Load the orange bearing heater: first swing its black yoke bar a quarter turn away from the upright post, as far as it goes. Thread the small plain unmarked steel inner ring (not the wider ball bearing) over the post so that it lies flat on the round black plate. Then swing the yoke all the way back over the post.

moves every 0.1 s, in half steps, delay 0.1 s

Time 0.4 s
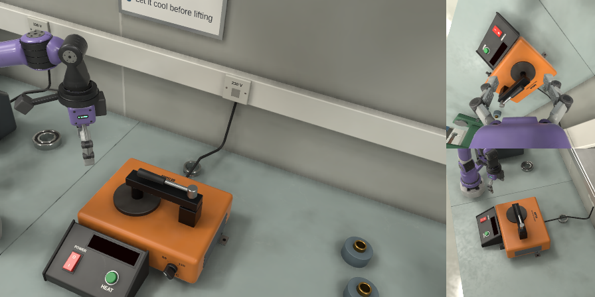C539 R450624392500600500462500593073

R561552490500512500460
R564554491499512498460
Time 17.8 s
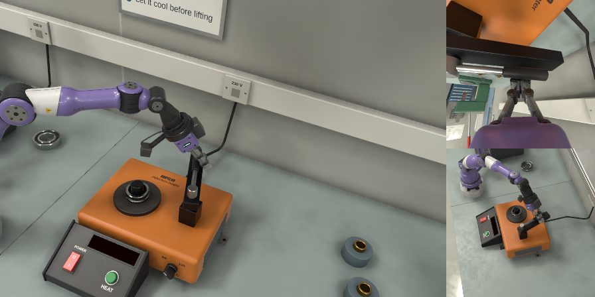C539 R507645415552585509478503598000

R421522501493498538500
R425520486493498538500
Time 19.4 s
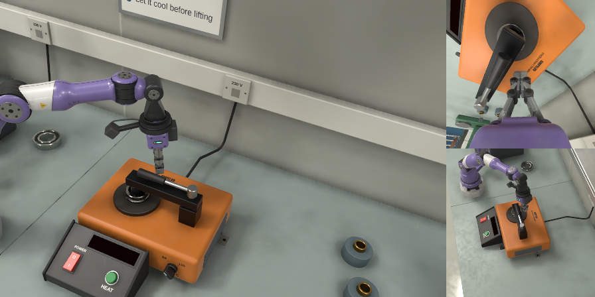C539 R483646411507600502477500597000

R502498505
hold
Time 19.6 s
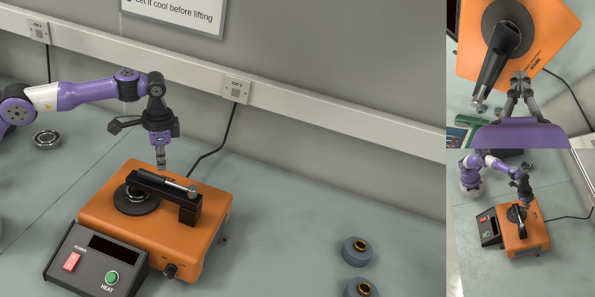C539 R483646412507600502477500597000

hold
R501478508500500496540
R502456514503500492540
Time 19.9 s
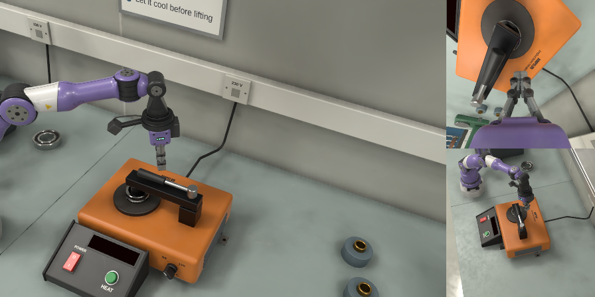C539 R483646412507600502477500597000

R494444511502500490540
R484442503501500493540
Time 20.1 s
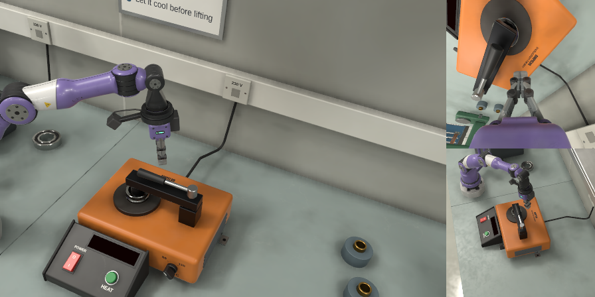C539 R483641414510599503477500597000

R469448490499500503540
R460458479498500510540
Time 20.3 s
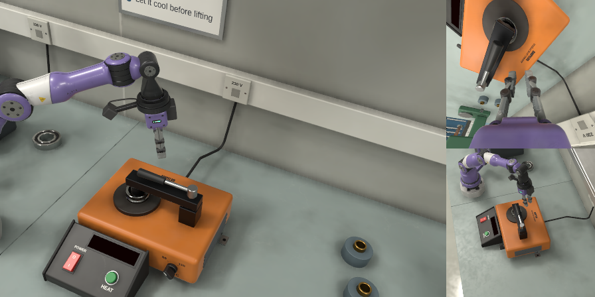C539 R482634414513599503477500597028

R461470478498500510535
R471482485499500507500
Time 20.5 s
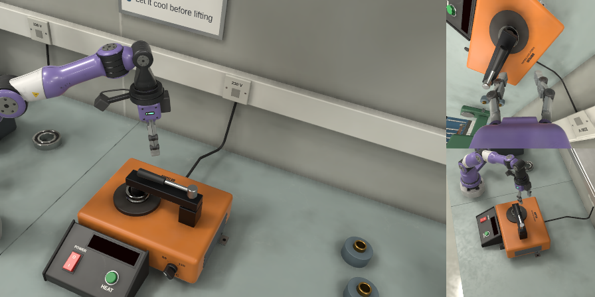C539 R477630412510599502477500597056

R483492492
hold
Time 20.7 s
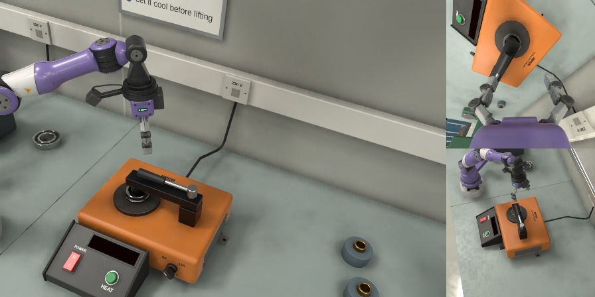C539 R474627410508600502477500597081

hold
hold
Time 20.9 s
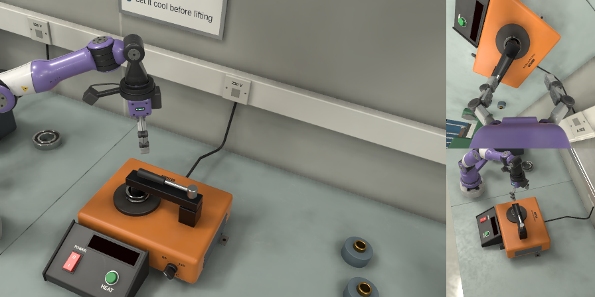C539 R473627410507600502477500597081

hold
hold
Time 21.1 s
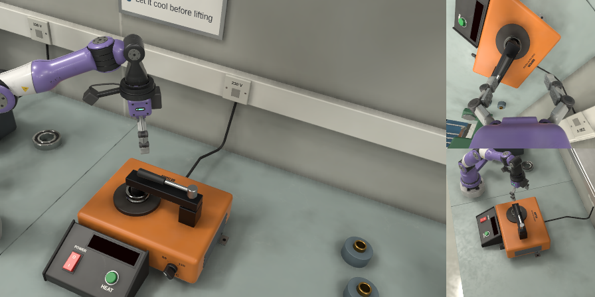C539 R473627410507600502477500597081

hold
hold
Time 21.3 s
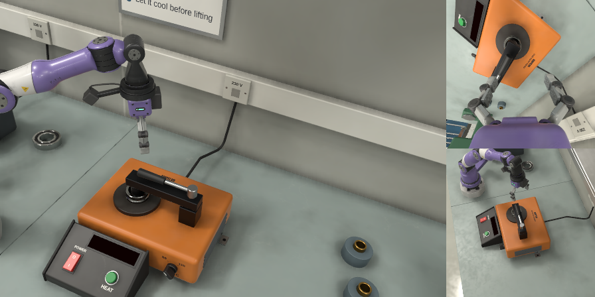C539 R473627410507600502477500597081

hold
hold
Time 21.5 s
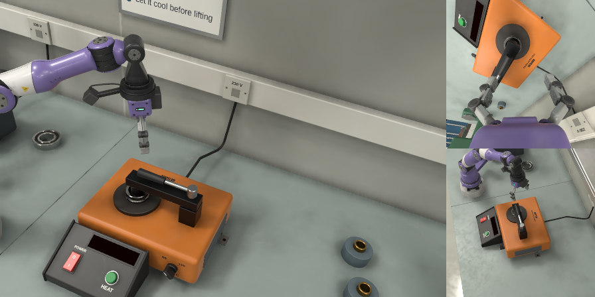C539 R473627410507600502477500597081

done
